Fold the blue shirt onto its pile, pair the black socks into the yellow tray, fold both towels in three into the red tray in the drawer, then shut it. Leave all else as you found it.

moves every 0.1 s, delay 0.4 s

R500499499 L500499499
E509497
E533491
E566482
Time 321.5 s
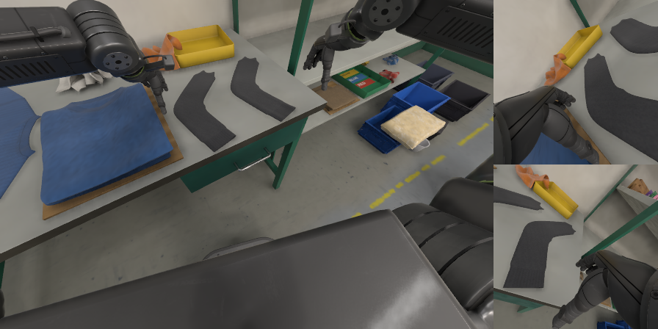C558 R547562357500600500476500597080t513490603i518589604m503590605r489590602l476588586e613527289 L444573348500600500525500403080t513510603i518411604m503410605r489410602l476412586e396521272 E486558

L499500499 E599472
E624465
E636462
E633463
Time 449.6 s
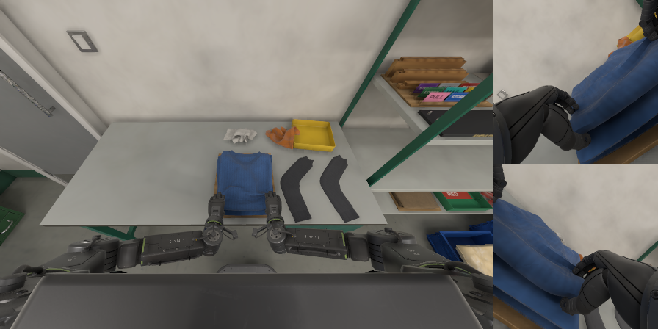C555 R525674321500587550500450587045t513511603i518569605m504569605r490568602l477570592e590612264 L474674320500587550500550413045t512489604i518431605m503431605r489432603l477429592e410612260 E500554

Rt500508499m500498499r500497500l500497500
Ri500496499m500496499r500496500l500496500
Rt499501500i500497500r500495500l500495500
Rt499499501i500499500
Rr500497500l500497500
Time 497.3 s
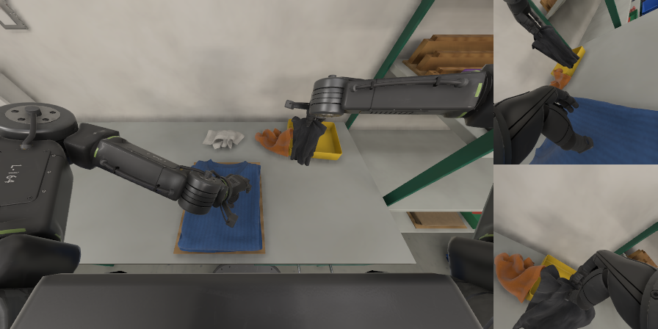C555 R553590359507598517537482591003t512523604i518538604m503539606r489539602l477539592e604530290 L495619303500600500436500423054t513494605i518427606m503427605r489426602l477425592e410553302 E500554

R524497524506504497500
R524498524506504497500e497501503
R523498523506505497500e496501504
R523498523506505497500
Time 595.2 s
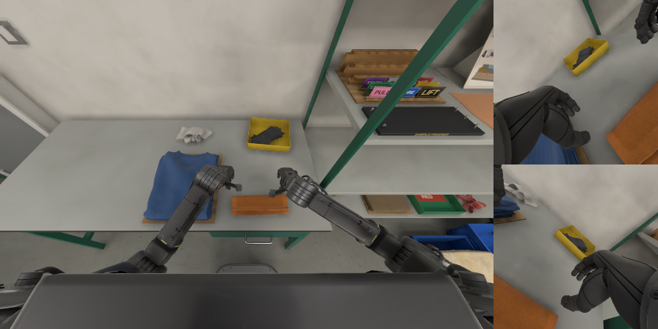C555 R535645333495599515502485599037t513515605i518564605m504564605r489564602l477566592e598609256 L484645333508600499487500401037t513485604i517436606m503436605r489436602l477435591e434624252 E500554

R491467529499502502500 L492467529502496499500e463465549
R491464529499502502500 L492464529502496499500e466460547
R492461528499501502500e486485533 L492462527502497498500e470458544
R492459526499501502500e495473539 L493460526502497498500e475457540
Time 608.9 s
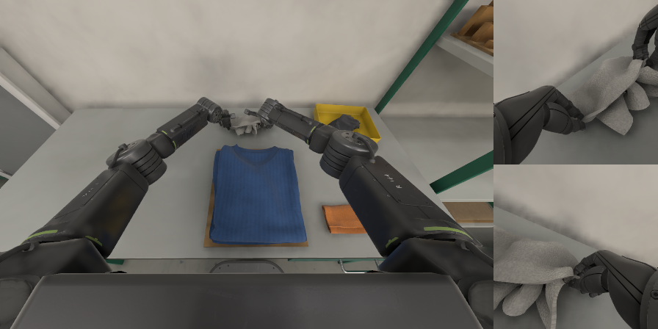C555 R520632398484598511537495593004t513545603i518560605m504563604r489550602l476548593e559575308 L480632398519598503496504400008t512468606i517455606m503438604r489454602l477453592e437580306 E500554

hold
Lt505463479
Lm500502500
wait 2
Li497525488
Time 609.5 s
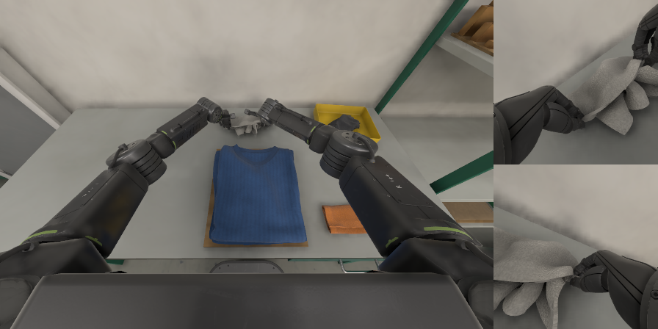C555 R520631398484598511537495593002t513546602i518559605m504563605r489555602l477557591e559575309 L480632398519598503496504400004t513466605i519454607m503445603r489454603l477453592e437580306 E500554

hold
hold
Lm500502499
Lt504463479
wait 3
R499501497 L500500498
R499499497499499500500 L500497498
R500495496499497500500 L500493497
R501490496499496500500 L499489497
R502487496499495500500 L499486496l500501500
R501485496500494500500 L499485496
R502485496500493500500 L498485496500499501500
R503485496500492500500 L498486497t505465480m500501500
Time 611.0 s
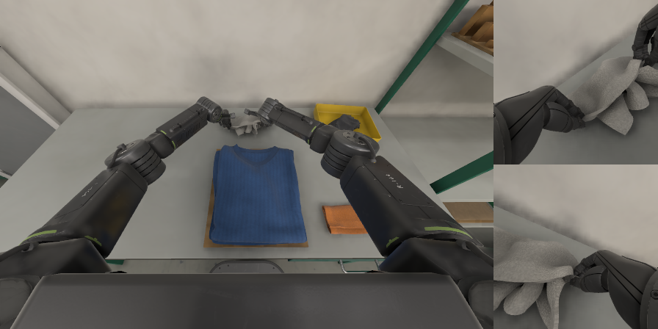C555 R520631397484598511535496593002t513545603i518559605m504562605r489555602l477557591e560574308 L480631397519598503496504400003t513465605i519453607m503446603r489454603l477453592e436579306 E500554

R503486496499492500500 L499486496t507480488m500503500r500501500
R504486496499492499500 L498486496500499501500t507483489
R503488497500493499500 L498488496
R503490497500495500500 L498491497t507485488i498512493
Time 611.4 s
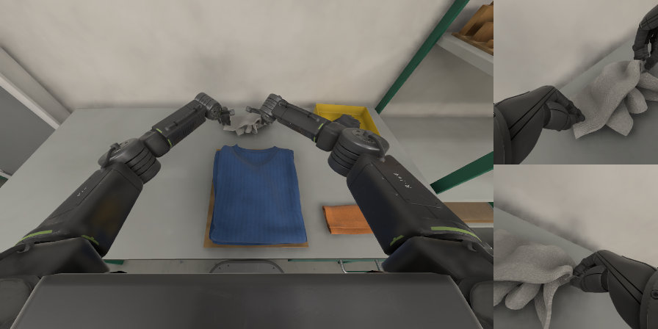C555 R520627397484598509529496596002t513545603i518559605m504561605r489555602l477557591e564573308 L480627396519598503496504400000t510450599i518462604m503444603r489454603l477454592e434578305 E500554

R502494498500497500500 L499494498
Lt507485489
Lt506488492i499509495
Lt505496498i500503499m501502500
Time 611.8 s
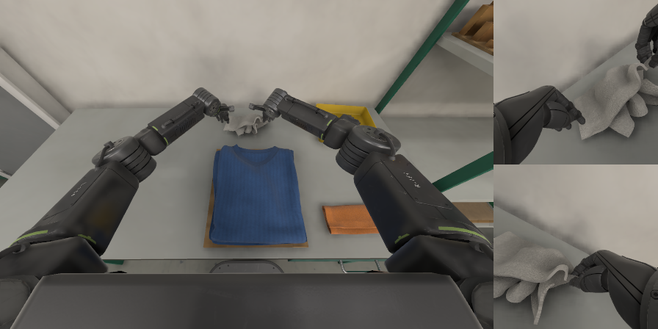C555 R521622396484598507521496598002t514545603i518559605m504561605r489555602l477557591e568571308 L479622395518598503497504400000t509448599i518464603m503443604r489455603l477454592e431577305 E500554

Lt504501500i500501500m501500500
L501500499t503510503i501494502m500498500r500495500l499495501
L501501500501501501500t501527507i502483503m500493501r500487500l500489501
L502502500502503502500t500537506i502472502m500491501r500478500l499482501
L503504501502504503500t501531505i501471501m500492501r500483500
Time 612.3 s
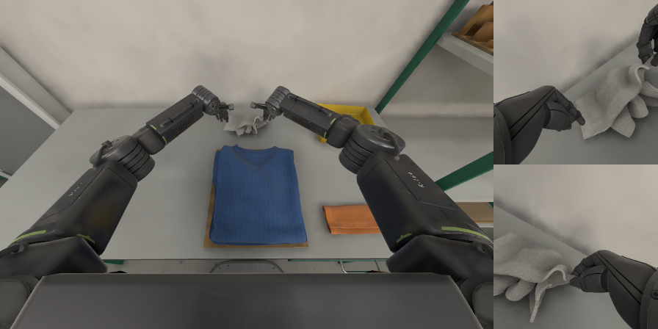C555 R522621395483598507518496598002t514545603i518559605m504561605r489555602l477557591e569570308 L479621395518598503497503400000t509448598i517465603m503443604r489455603l477454592e431576305 E500554

L503505501502504503500t502520501i500483499r500489499l501491499
L503505501502504503500i499492498l501493499
L502505501503503503500
L502505500503504503500i499499499
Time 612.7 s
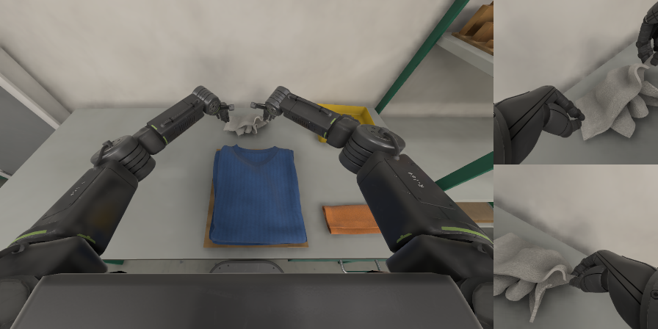C555 R522621395484598507518496598002t514545603i518559605m504561605r489555602l477557591e569570308 L479621396517599504496504400013t510469604i519450607m503437605r489444603l476443593e431576306 E500554

L502505500503504503500t501500500i499500500
L502505500502504502500
L501505499502503502500
L501505499
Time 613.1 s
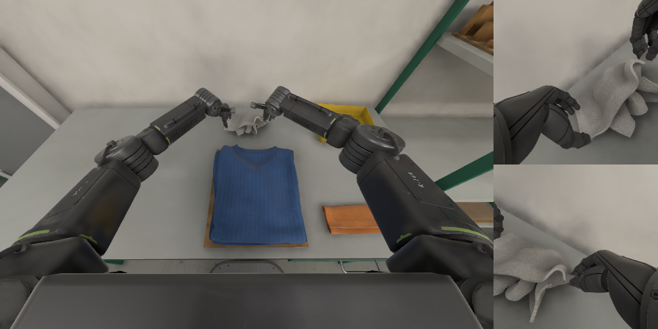C555 R522621395484598507518496598002t514545603i518559605m504561605r489555602l477557591e569570308 L480623397514599505491506401043t512489605i519433606m503433605r489433602l477432592e433577306 E500554

L500505498501501501500
L500506498
L500506498
L500506499
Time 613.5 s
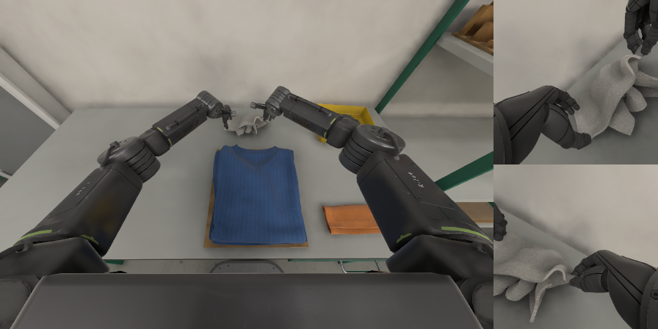C555 R522621395484598507518496598002t514545603i518559605m504561605r489555602l477557591e569570308 L480625397511599507487509401043t512489605i518433606m503433605r489433602l477431592e434578306 E500554

L500505499
L500505499
L500505499
L500506499
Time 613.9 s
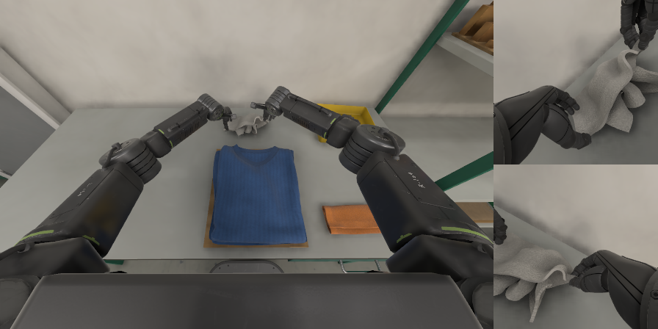C555 R522621395484598507518496598002t514545603i518559605m504561605r489555602l477557591e569570308 L480627397510599508486509401043t512489605i518433606m503433605r489433602l477431592e434579305 E500554

L500506499
L501505499
L501504499
L500503498
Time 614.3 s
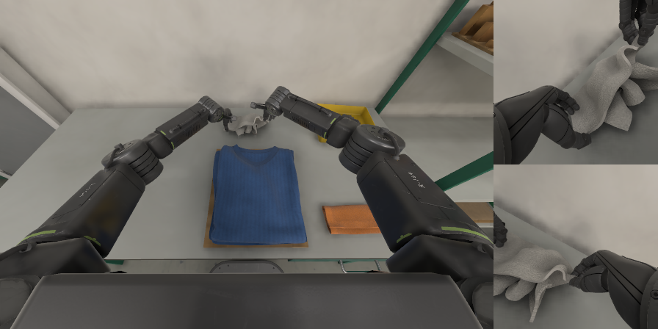C555 R522621395484598507518496598002t514545603i518559605m504561605r489555602l477557591e569570308 L480629397510599508486509402043t512489605i518433606m503433605r489433602l477431592e435579305 E500554

R500499499
hold
Lt501500500
L500503499i499500500
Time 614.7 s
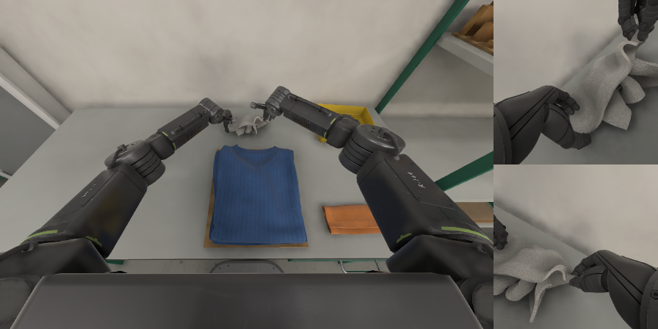C555 R522621396484598507518496598002t514545603i518559605m504561605r489555602l477557591e569570308 L481631398510599508486509401043t512489605i518433606m503433605r489433602l477431592e436580305 E500554

hold
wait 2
Lt501495500i500505500m500505500r500505500l500503500
hold
Li500505500m500505500l500503500
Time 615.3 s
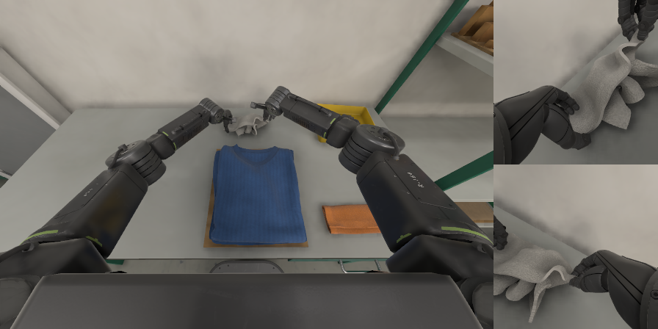C555 R522621396484598507518496598002t514545603i518559605m504561605r489555602l477557591e569570308 L481632398510599508486509401043t512489605i517433606m503433605r489433602l477431592e437580306 E500554

Li500506500m500506500r500505500l500503500
Lt501495500i500506500l500503500
Lt501498500i500506500m500506500r500505500l500503500
Lt501499500i500506500m500506500r500504500l500503500
Li500506500m500506500r500504500l500504500
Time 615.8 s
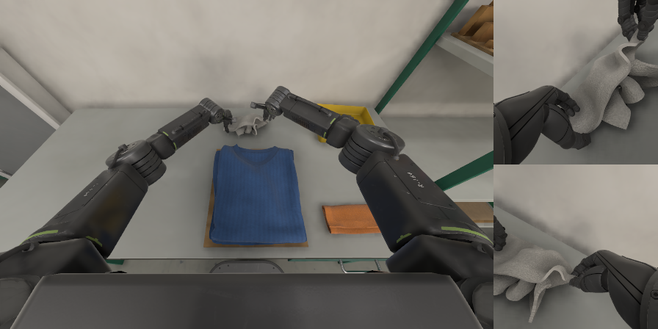C555 R522621396484598507518496598002t514545603i518559605m504561605r489555602l477557591e569570308 L481631398510599508486509401040t512488605i517436606m503436606r489437602l477433592e437580306 E500554

Lt501499500i500507500m500506500r500504500
Li500507499m500507499r500504500l500504500
Li500507499m500507499r500504500l500505500
Li500507499m500507499r500504500l500505500
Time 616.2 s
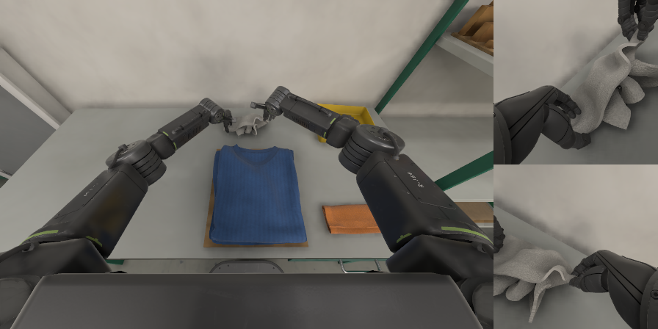C555 R522621396484598507518496598002t514545603i518559605m504561605r489555602l477557591e569570308 L481631398510599508486509401033t512489605i517443606m503442606r489442602l477437592e437580306 E500554

Lm500506500r500504500l500506500
Li500505500m500505500r500504500l500506500
Li500505500m500506500r500505500l500506500
Li500505500m500501500r500505500l500506500
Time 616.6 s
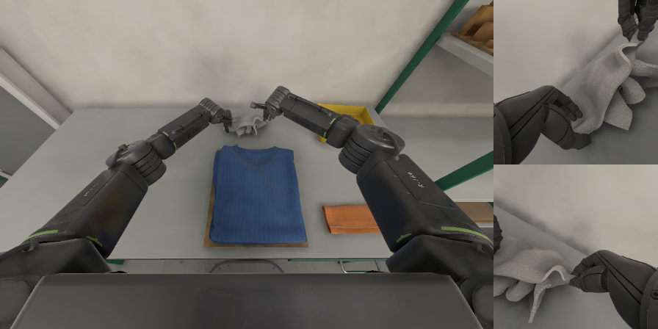C555 R522621396484598507518496598002t514545603i518559605m504561605r489555602l477557591e569570308 L481631398510599508486509402027t512489605i517451605m503448606r489447602l477442592e437580306 E500554

Li500506498m500500499r500505500l500506500
Lt501489499m500504498r500507500l500509500
Lt502476495i499509496m501508497r500507500
Lt503465489i499513493m501511496l501505499
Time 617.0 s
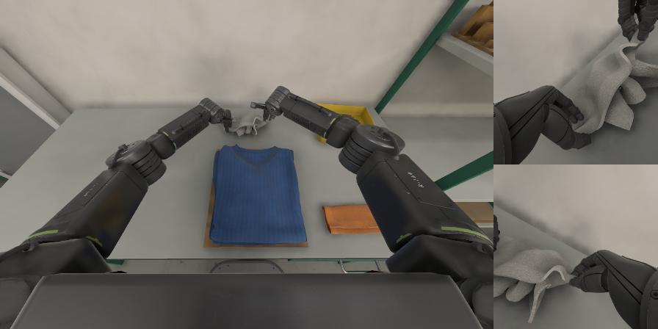C555 R522621396483598507518496598002t514545603i518559605m504561605r489555602l477557591e569570308 L481631398510599508486510402023t512489605i517455606m503452606r489451602l476448592e437580306 E500554

Lt503468487i498515492m501511496
Li499516492m500511496
Lt504472488i498517491m500510496
Lt504471487m501511496
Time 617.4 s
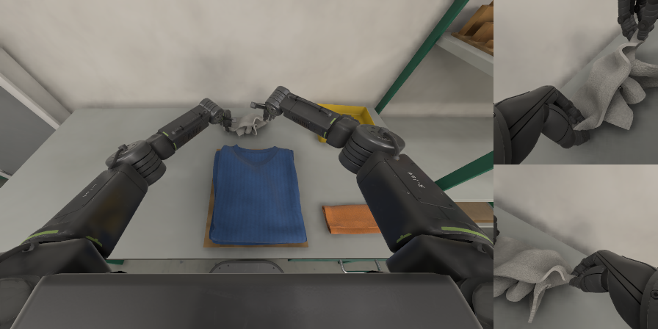C555 R522621396483598507518496598002t514545603i518559605m504561605r489555602l477557591e569570308 L481632398510599508486510402009t513480604i517462604m503454605r489459602l476458593e437580306 E500554

Lt504468486m503510497
Lm502511496
Lt504467485
Lm502510495
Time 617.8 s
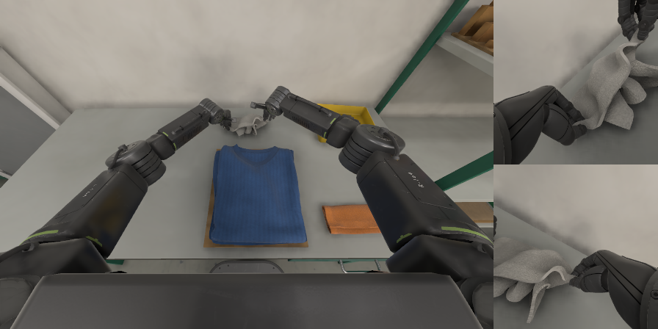C555 R522621396484598507518496598002t514545603i518559605m504561605r489555602l477557591e569570308 L481632398510599508486510402001t513475603i517462604m502460604r489462602l477460591e437580306 E500554

Li497517490
hold
hold
hold
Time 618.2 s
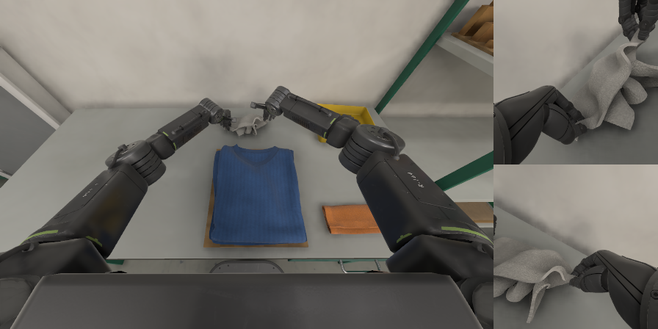C555 R522621396484598507518496598002t514545603i518559605m504561605r489555602l477557591e569570308 L480631398510599508486510402000t513475604i518462604m504461605r489462602l477460591e437580306 E500554

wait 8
L500500497
R500499499 L500497497
R500498499 L500491497
R500497498 L500486497499499500500
R500496498 L499481497499498500500
R500495498500499500500 L499480496
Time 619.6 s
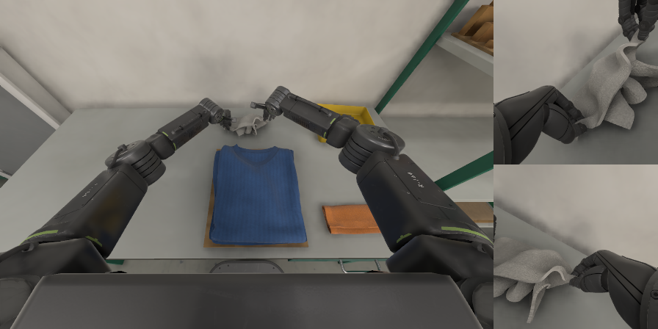C555 R522621396484598507518496598002t514545603i518559605m504561605r489555602l477557591e569570308 L480631398510599508486510402000t513474604i518461604m504461605r489462602l477460591e436580306 E500554

R501495499501498499500 L498480496500498500500
R501494499502497499500 L498480496500497499500
R501494498502496499500 L498480496500497499500
R501493498502496499500 L498480495500497499500
